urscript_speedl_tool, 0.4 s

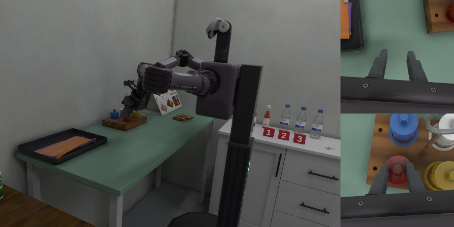R -220 377 1475, -53 84 13, 24 0 97, 30. L -202 349 1260, -44 84 33, 59 0 81, 33. Base. Camera 489, 2 25 97, 100 -8 0

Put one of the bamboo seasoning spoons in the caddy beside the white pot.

speedl(in_tool([-0.031, 0.020, -0.062, 0.08, 0.15, -0.09]), a=5) # right
rq_move(194) # right
speedl(in_tool([0.000, 0.000, 0.000, 0.00, 0.00, 0.00]), a=5) # left
rq_move(178) # left
set_base([0.000, 0.000, 0.000])
